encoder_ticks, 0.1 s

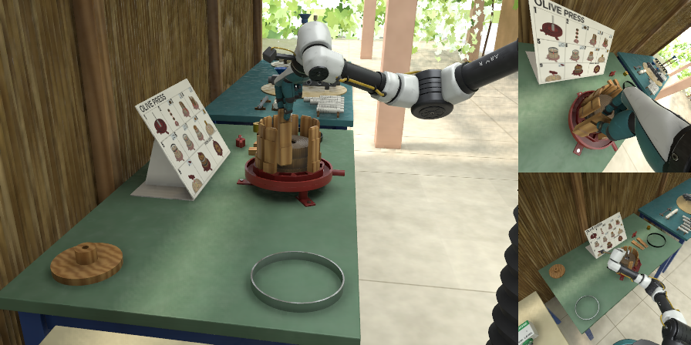R joints 20 53 91 13 -103 74, 409 -627 255, 0 -4 -100, 8 -100 4, 0, tips 15 37 124, 16 57 125, 7 45 63, -10 42 56, -22 42 51. Torso joints 368. Base. Camera 845 499 560, -29 -89 -36, -95 31 0
2280,2657,3088,2197,874,2895,0,15,37,124,16,57,125,7,45,63,-10,42,56,-22,42,51,368,0,0,2048

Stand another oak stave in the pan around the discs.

2288,2650,3069,2192,884,2886,0,16,50,120,18,46,121,7,45,63,-10,42,57,-21,42,51,368,-21,27,2019
